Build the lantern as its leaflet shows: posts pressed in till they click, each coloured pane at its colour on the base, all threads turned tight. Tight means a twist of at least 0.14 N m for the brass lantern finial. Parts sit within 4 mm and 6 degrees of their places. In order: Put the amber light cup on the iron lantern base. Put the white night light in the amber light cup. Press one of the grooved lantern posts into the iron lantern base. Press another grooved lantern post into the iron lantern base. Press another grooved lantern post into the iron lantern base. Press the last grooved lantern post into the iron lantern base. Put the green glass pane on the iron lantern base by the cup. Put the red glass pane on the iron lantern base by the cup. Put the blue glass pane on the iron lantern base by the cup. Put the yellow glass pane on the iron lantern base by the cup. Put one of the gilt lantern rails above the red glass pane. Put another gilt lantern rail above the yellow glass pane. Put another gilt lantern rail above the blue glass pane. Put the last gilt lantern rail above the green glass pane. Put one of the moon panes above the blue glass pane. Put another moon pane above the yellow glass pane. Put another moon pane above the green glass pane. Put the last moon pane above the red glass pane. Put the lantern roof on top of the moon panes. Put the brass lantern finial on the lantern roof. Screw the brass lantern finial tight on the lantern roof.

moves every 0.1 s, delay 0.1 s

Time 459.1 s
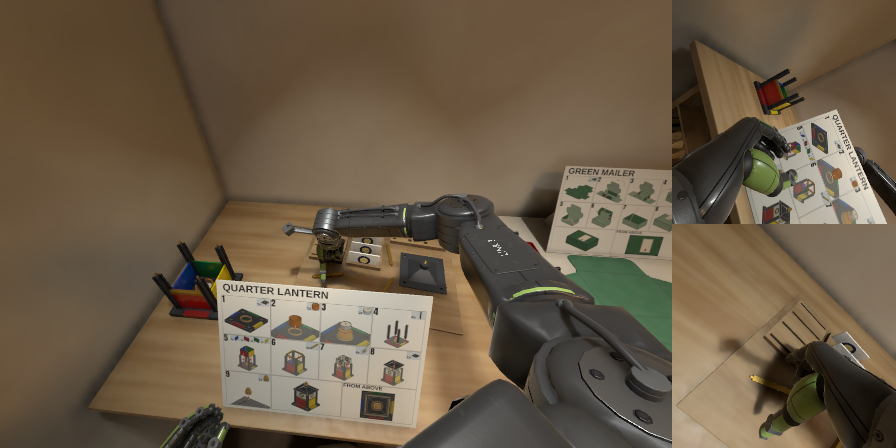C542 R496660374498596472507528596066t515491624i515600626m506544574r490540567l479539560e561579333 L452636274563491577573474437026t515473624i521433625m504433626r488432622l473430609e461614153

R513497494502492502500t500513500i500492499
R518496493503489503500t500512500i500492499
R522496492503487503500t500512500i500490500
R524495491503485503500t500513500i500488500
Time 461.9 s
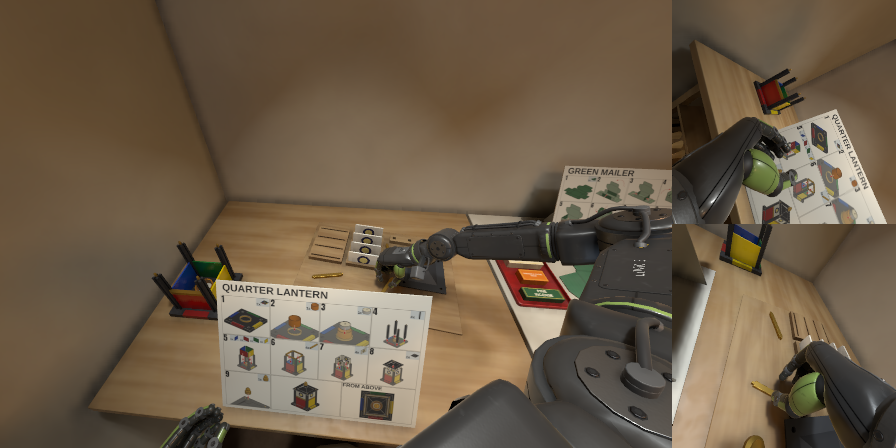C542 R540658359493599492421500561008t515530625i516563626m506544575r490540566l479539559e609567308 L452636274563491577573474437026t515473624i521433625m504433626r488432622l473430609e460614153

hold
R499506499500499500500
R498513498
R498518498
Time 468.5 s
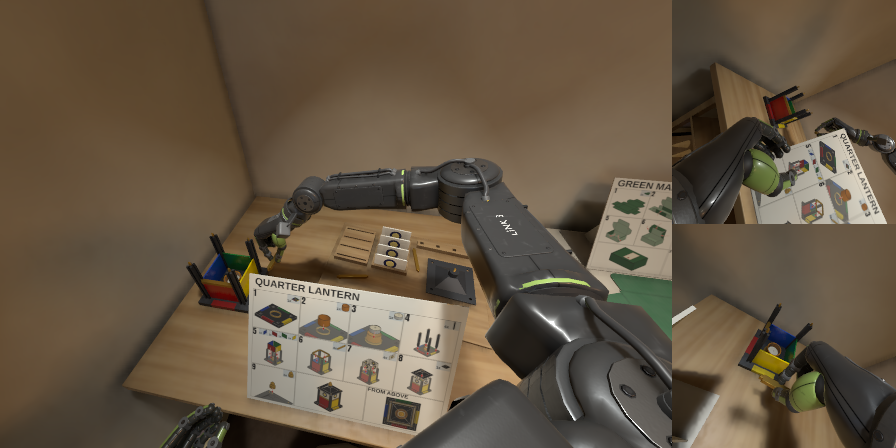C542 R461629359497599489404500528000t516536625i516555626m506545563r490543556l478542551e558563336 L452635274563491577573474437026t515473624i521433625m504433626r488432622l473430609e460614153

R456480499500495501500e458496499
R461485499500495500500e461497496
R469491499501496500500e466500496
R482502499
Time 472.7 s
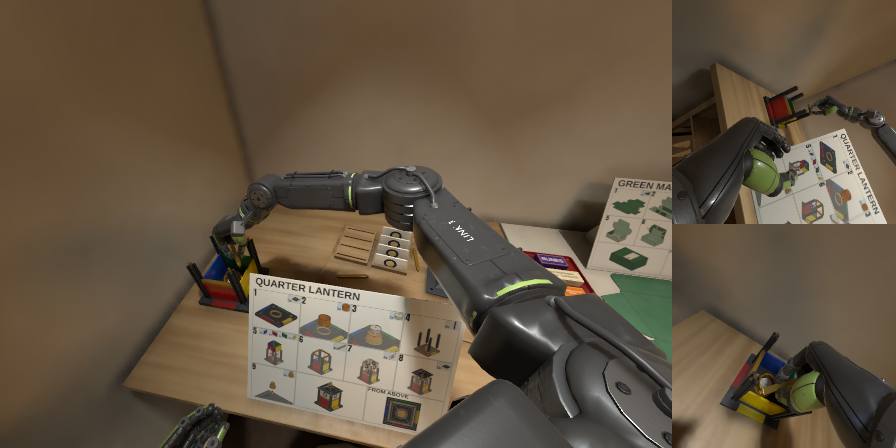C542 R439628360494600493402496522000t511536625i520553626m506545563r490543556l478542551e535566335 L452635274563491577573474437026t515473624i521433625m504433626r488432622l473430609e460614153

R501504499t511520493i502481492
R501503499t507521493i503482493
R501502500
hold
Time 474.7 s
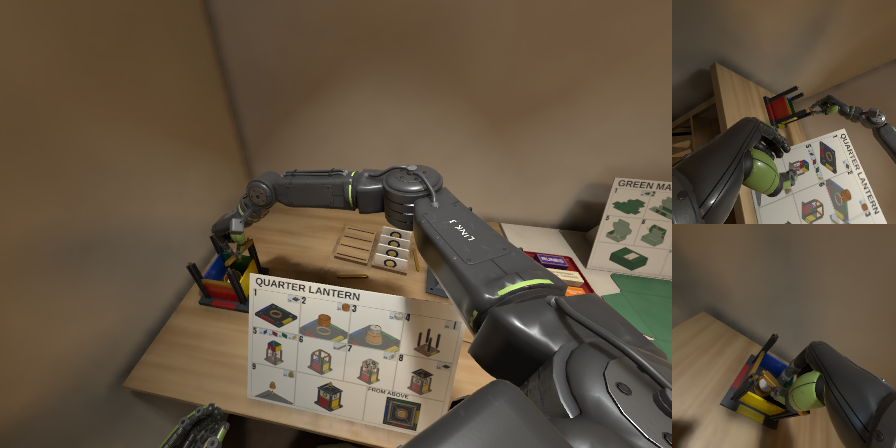C542 R439627360495600493402496522000t519536625i516555626m506545563r490543556l478542551e535565335 L452635274563491577573474437026t515473624i521433625m504433626r488432622l473430609e460614153

R501499500501496500500t500519493i504480491
R500500500501495500500
R500500499501495501500
R501500499501496501500
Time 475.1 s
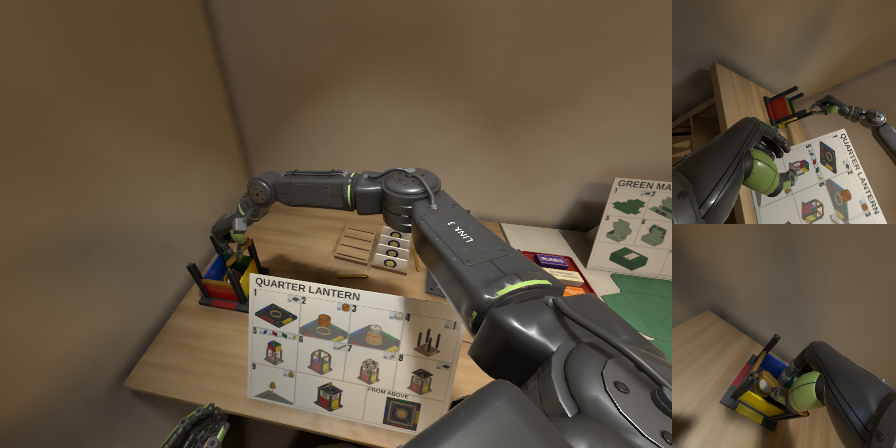C542 R438627360495600493401496516000t518535625i516554626m506545563r490543556l478542551e535567335 L452635274563491577573474437026t515473624i521433625m504433626r488432622l473430609e460614153

R501499499501496500500e500499499
R501499499501495500500e499498499
R501500500501495501500t499520493m500500499
R501501500501495500500
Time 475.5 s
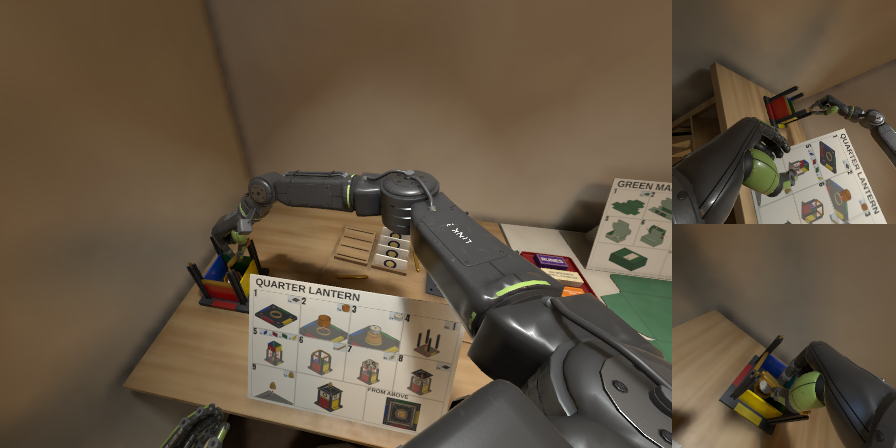C542 R438628360495600495401495510000t518535625i516554626m506545563r490543556l478542551e534567334 L452636274563491577573474437026t515473624i521433625m504433626r488432622l473430609e461614153

R500499499501495500500
R500499499501496501500
R501500499501496501500
R501500499501496500500
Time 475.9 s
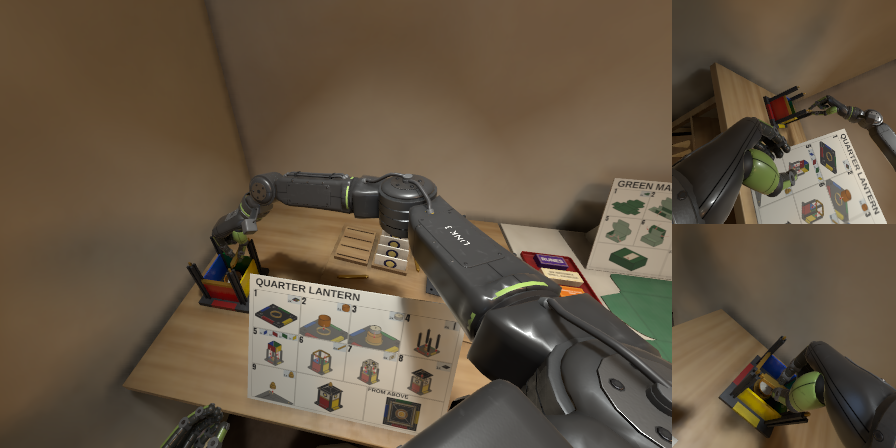C542 R439628360494600495400494503000t516535625i516554626m506545562r490543556l478542551e533569334 L452636274563491577573474437026t515473624i521433625m504433626r488432622l473430609e461614153

R500499499501496500500
hold
hold
hold
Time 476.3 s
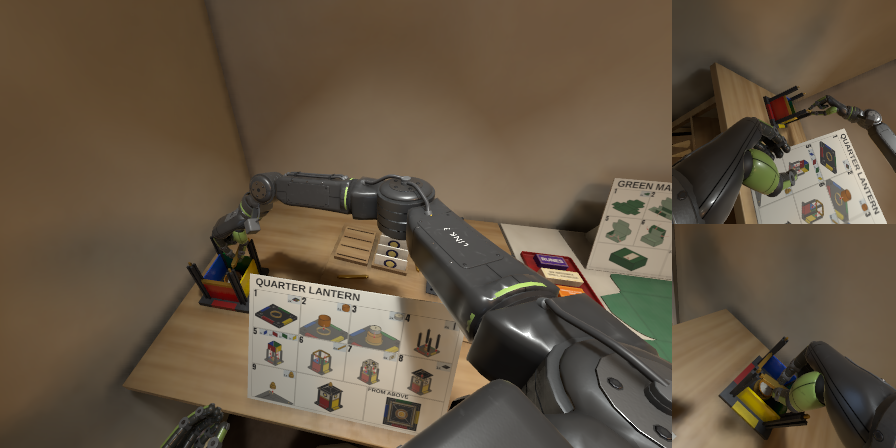C542 R438629360494600496400494497000t516535625i516554626m506545562r490543556l478542551e533570334 L452636274563491577573474437026t515473624i521433625m504433626r488432622l473430609e461614153

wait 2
R501499500500502500500
R501498500499504500500
R501498500499505499500
R501498500499505499500
R501497500499505500500
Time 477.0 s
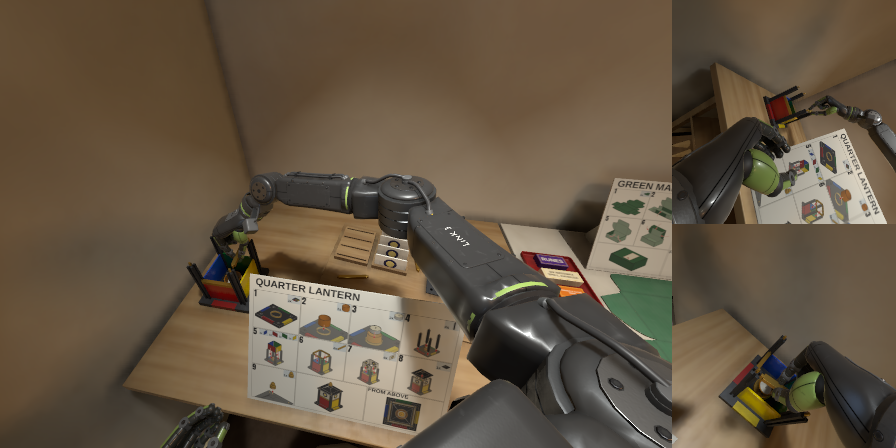C542 R439629360495600495400495502000t516535625i516554626m506545562r490543556l478542551e533569334 L452636274563491577573474437026t515473624i521433625m504433626r488432622l473430609e461614153

R501497500499505500500
R501498500499505499500
R501499500499504499500
R501498499499502500500
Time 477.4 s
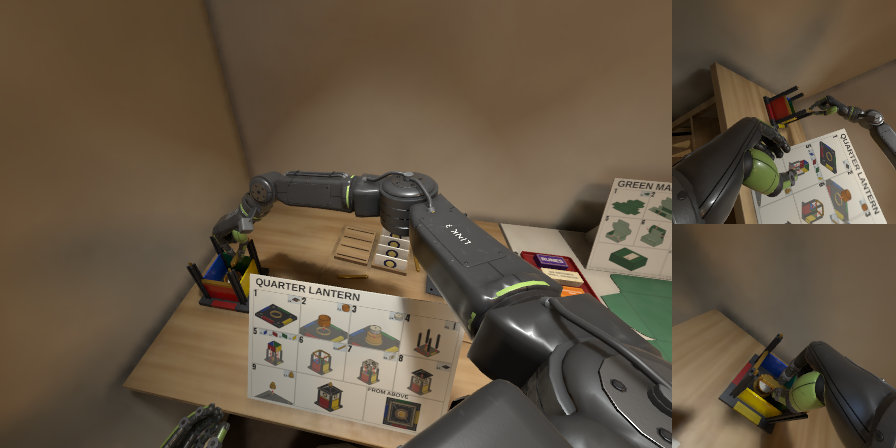C542 R439628361495600494401496510000t516535625i516554626m506545562r490543556l478542551e534568334 L452636274563491577573474437026t515473624i521433625m504433626r488432622l473430609e461614153

hold
hold
hold
hold
R500500499500502499500
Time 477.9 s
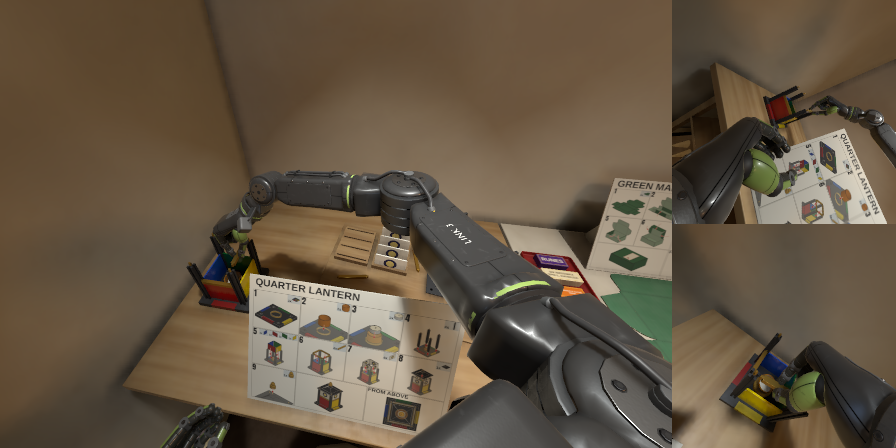C542 R439628361495600493401496512000t515535625i516554626m506545562r490543556l478542551e534568334 L452636274563491577573474437026t515473624i521433625m504433626r488432622l473430609e461614153

R500500498500503499500
R499499497501504499500
R499499498501504499500
R499499498500503499500
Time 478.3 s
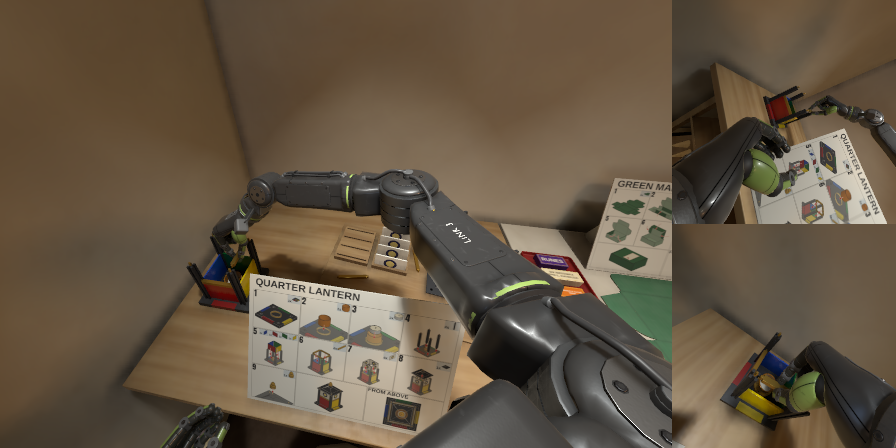C542 R439628360496600494401498516000t515535625i516554626m506545562r490543556l478542551e534567334 L452636274563491577573474437026t515473624i521433625m504433626r488432622l473430609e461614153

R500500498500503499500
hold
hold
hold
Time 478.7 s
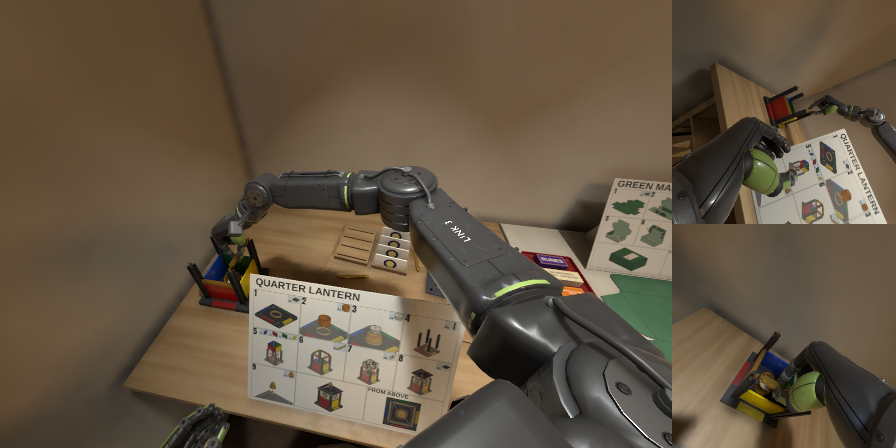C542 R438629360498600494402499520000t515535625i516554626m506545562r490543556l478542551e533566334 L452636274563491577573474437026t515473624i521433625m504433626r488432622l473430609e461614153

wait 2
R501499499501501500500
R501499498502502501500
R501501498
R501503499501500500500
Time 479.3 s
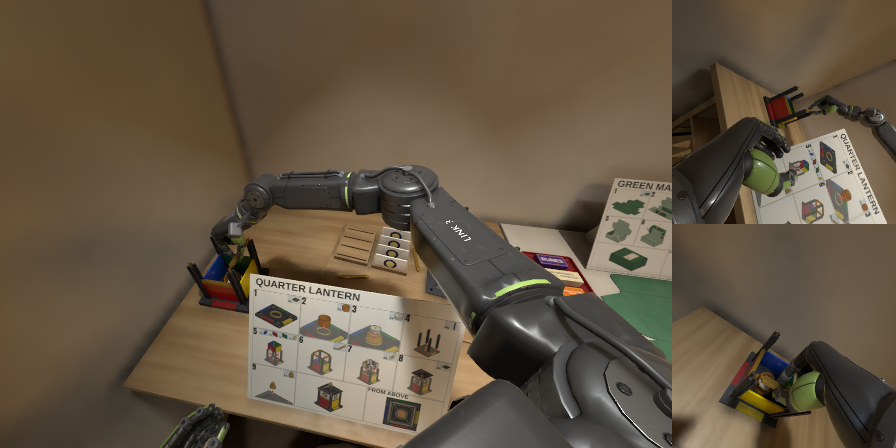C542 R438629360497600495402498522000t515535625i516554626m506545562r490543556l478542551e534565335 L452636274563491577573474437026t515473624i521433625m504433626r488432622l473430609e461614153

R501504500
R501504499
R501502499
hold
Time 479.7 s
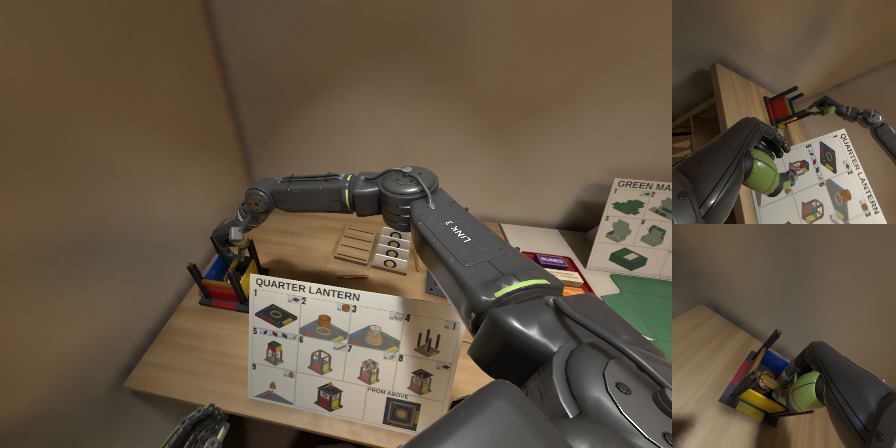C542 R438630360497600496402498522000t515535625i516554626m506545562r490543556l478542551e534566335 L452636274563491577573474437026t515473624i521433625m504433626r488432622l473430609e461614153

hold
hold
hold
R500506499
R500514499e495505499
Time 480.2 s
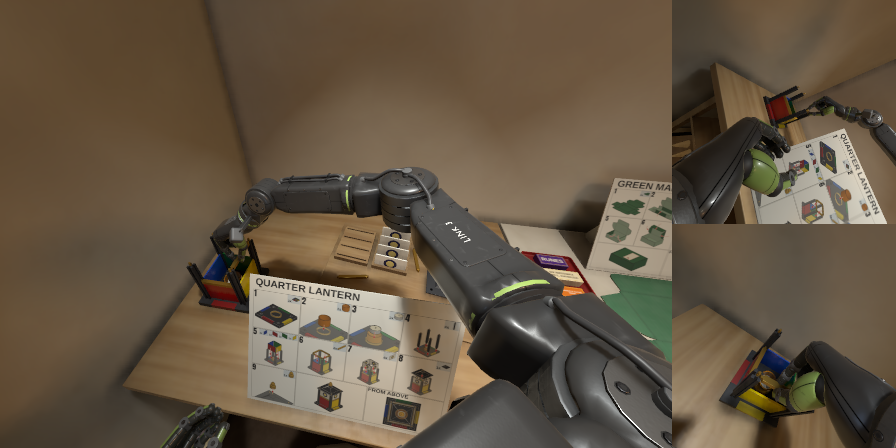C542 R438631360497600496402498522000t515535625i516554626m506545562r490543556l478542551e534566335 L452636274563491577573474437026t515473624i521433625m504433626r488432622l473430609e461614153

R501522499
R501525500
R501524500
R500518500
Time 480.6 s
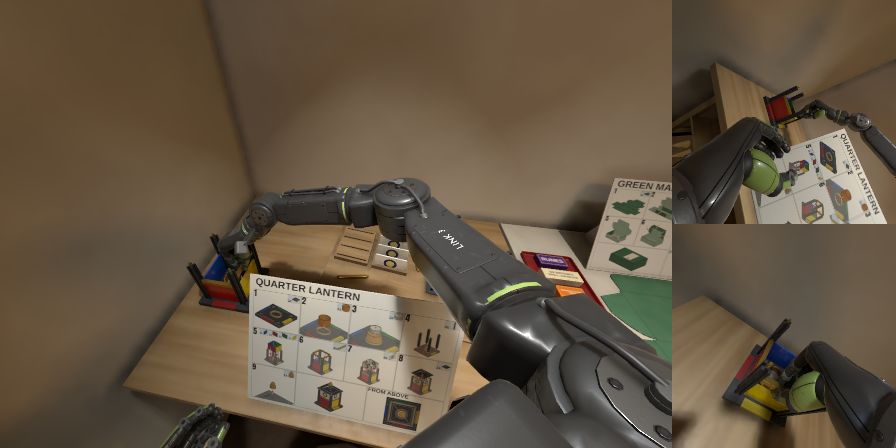C542 R439640360497600496402498521000t515535625i516554626m506545562r490543556l478542551e532571334 L452636274563491577573474437026t515473624i521433625m504433626r488432622l473430609e461614153

R501514499
R501510499
R501505499
hold
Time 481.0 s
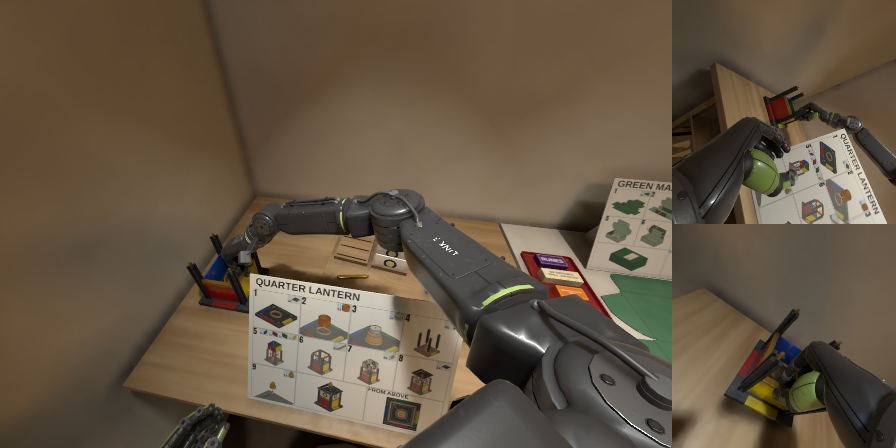C542 R439647360497600496402498521000t515535625i516554626m506545562r490543556l478542551e531576332 L452636274563491577573474437026t515473624i521433625m504433626r488432622l473430609e461614153

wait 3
Rt502510497i502490496
Rt499500500i500499500
Rt500498500i500502500
Rt500496500i499504500
Rt500493499i499508499m500500502r500499502l500499501
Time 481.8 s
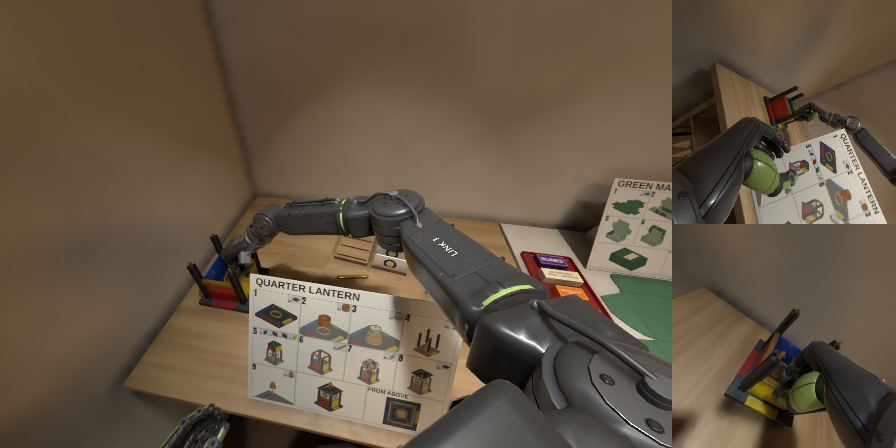C542 R439647360497600496402498522002t515533625i516556626m506545562r490543556l478542551e531576332 L452636274563491577573474437026t515473624i521433625m504433626r488432622l473430609e461614153

Ri499509499m500499507r500500504l501498505
Rt500498499i499505499m500499505r500499504l500498504
Rt500501500i500501500m500499507r500497504l501498504
R500494499t500502500m500500505r500498504l500499504
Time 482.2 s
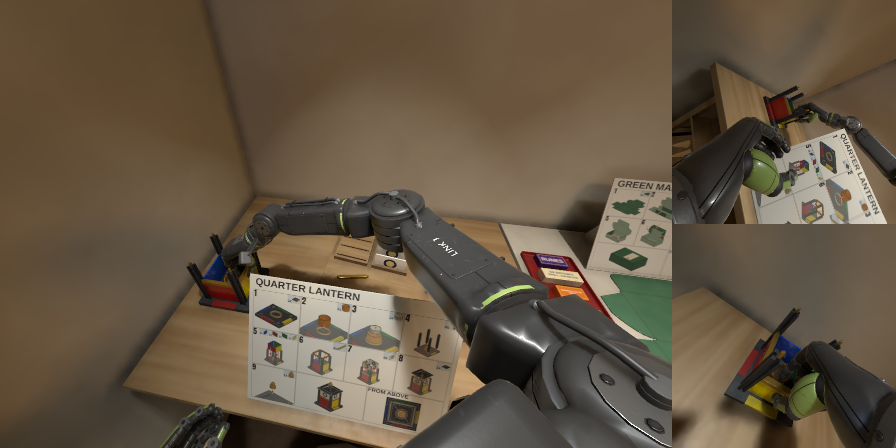C542 R439648360497600496402498522011t515528624i515564625m507544568r490542560l478540555e531576332 L452636274563491577573474437026t515473624i521433625m504433626r488432622l473430609e461614153

R500487499t500502500m500500505r500499505
R500477499l500501503
R500467499m500500502r500500502l501500502e504478505
R501459499r500500501
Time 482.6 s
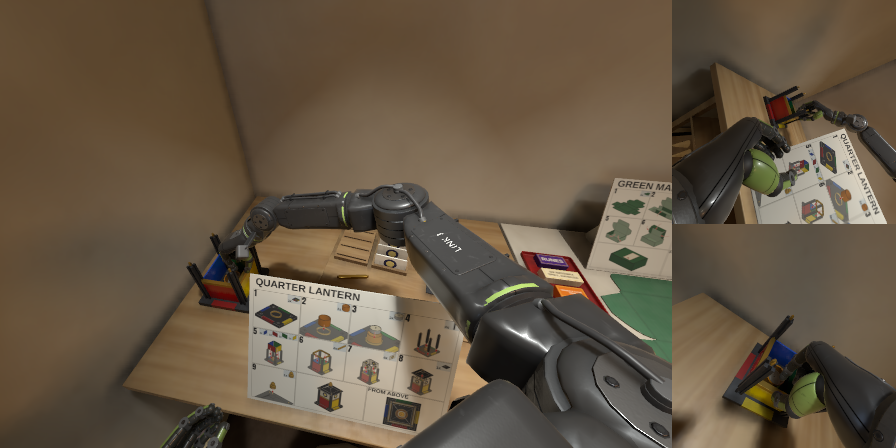C542 R438641360497600496402498522008t515530624i515563625m507544573r490540565l478539559e532573333 L452636274563491577573474437026t515473624i521433625m504433626r488432622l473430609e461614153

R501453499
R509457501
R523469503
R537485506501499500500e536488505
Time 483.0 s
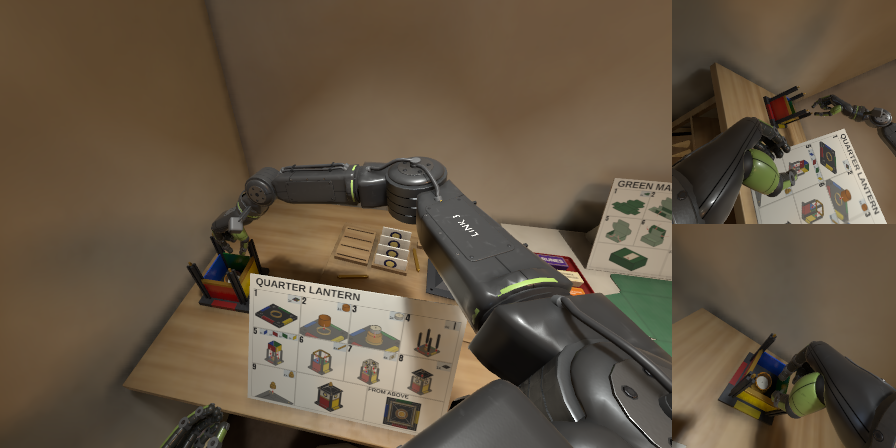C542 R441623360497600497402498522008t515530624i515563625m507543574r490540566l479539559e536562335 L452636274563491577573474437026t515473624i521433625m504433626r488432622l473430609e461614153

R545500508
R549509509501499500500
R550513508501498500500
R550512508501498500500e543505495
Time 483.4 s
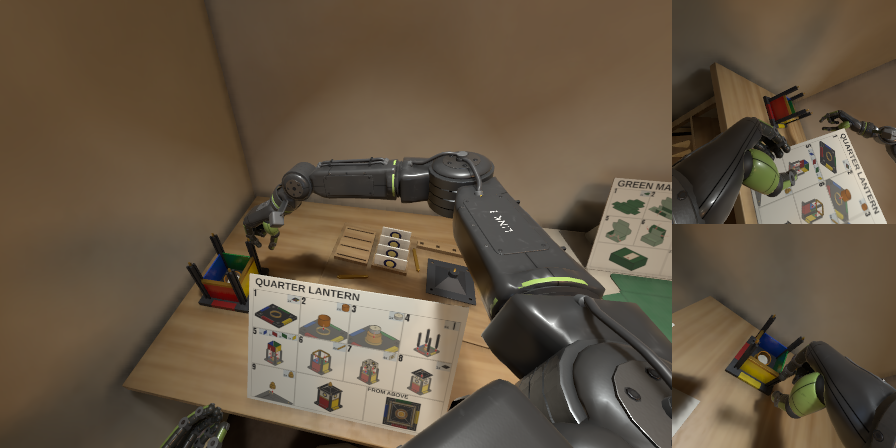C542 R461624364497600498402497520008t515530624i515563625m507543574r490540566l479539559e553560336 L452636274563491577573474437026t515473624i521433625m504433626r488432622l473430609e460614153

R549511507
R549511508501499499500
R549512508501498499500
R548511508501498500500
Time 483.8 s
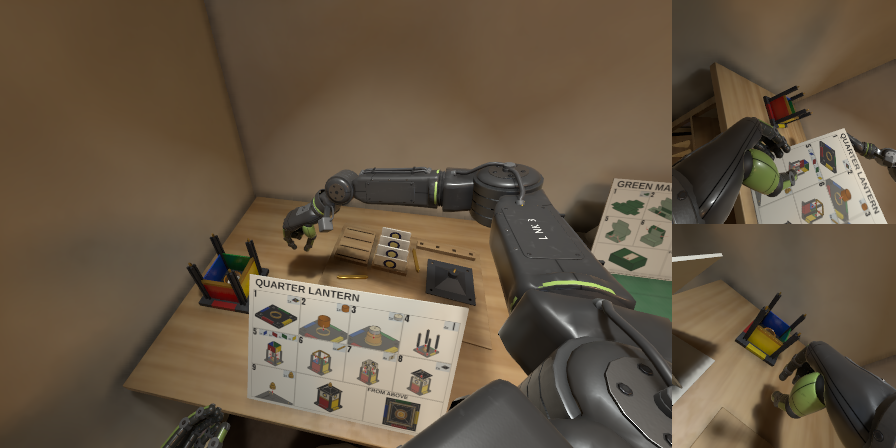C542 R482630367497600500402497518008t515530624i515563625m507543574r490540566l479539559e571564333 L452636274563491577573474437026t515473624i521433625m504433626r488432622l473430609e461614153

R549512508501498500500
R549511508501499500500e532502485
R549511508501499500500
R549511509501499499500
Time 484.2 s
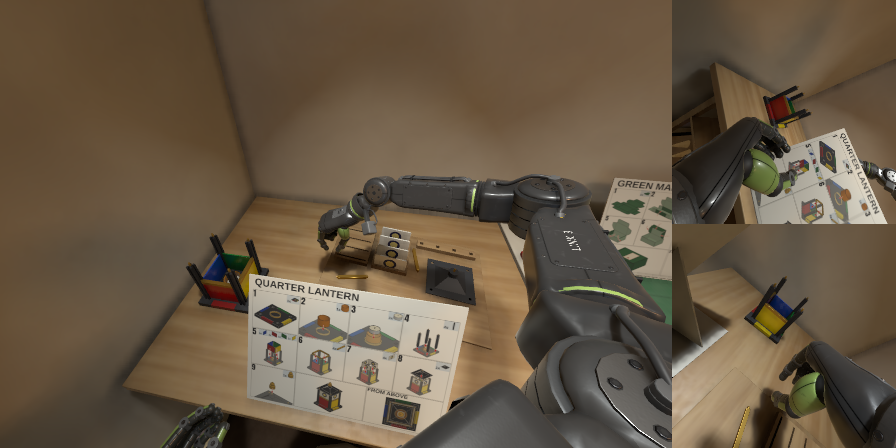C542 R504634371496600502401496516008t515530624i515563625m507543574r490540566l479539559e586566326 L452636274563492577573474437026t515473624i521433625m504433626r488432622l473430609e460614153

R548511508501499499500
R548512508501498500500
R548512509502498500500
R548511508
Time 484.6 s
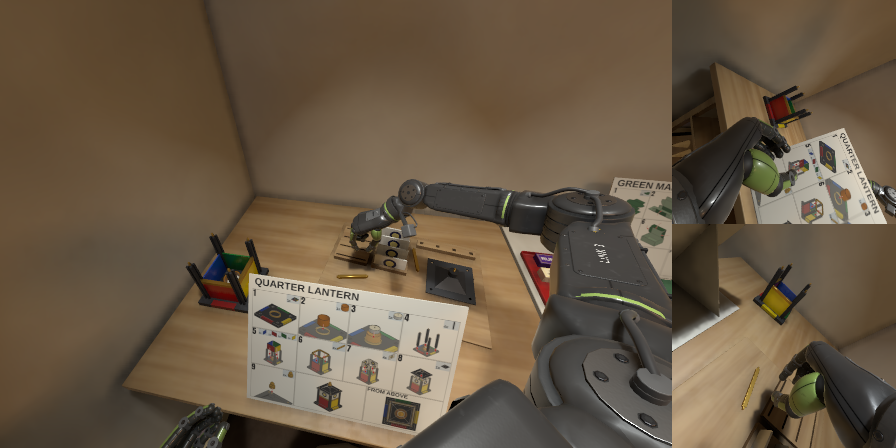C542 R526640374496600503401496513008t515530624i515563625m507543574r490540566l479539559e597568319 L452635274563491577573474437026t515473624i521433625m504433626r488432622l473430609e460614153

R548511508501499499500e512499490
R548511509501498500500
R548511509501498500500
R549512508501499499500
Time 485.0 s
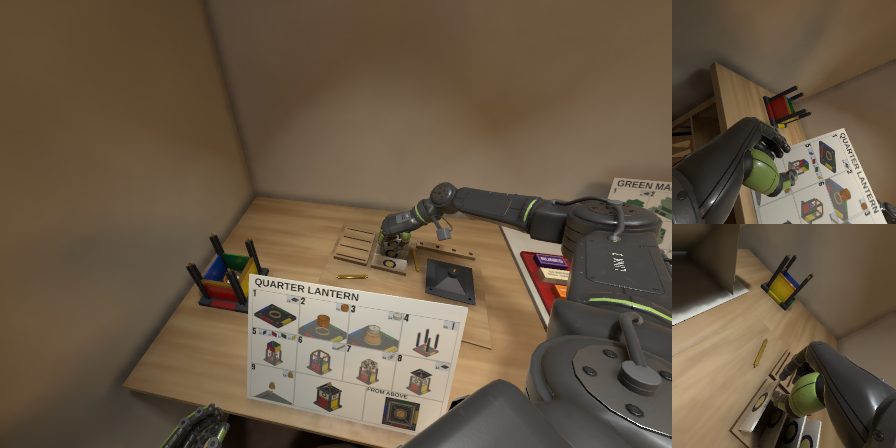C542 R547645378496600505401495511008t515530624i515563625m507543574r490540566l479539559e602569314 L452636274563491577573474437026t515473624i521433625m504433626r488432622l473430609e460614153

R547511508502499499500
R541512507
R534514506501499500500
R522514504
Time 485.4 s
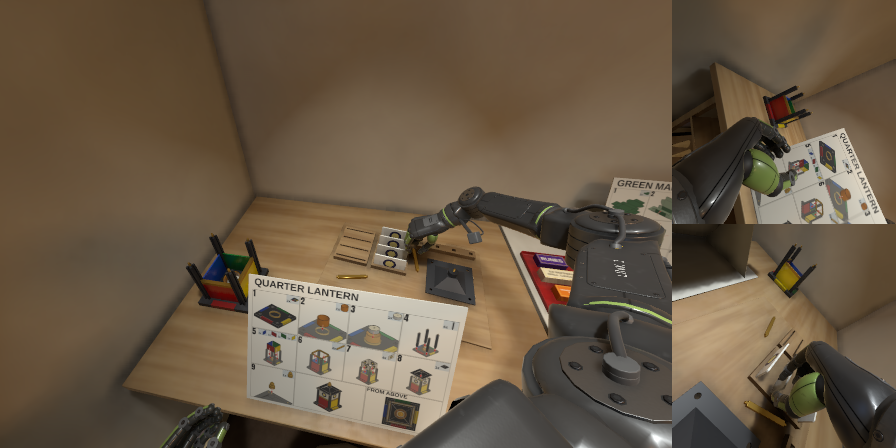C542 R567651381496600507401496510008t515530624i515563625m507543574r490540566l479539559e603572312 L452636274563491577573474437026t515473624i521433625m504433626r488432622l473430609e460614153

R510514502
R502510500
R499504499
R500500500
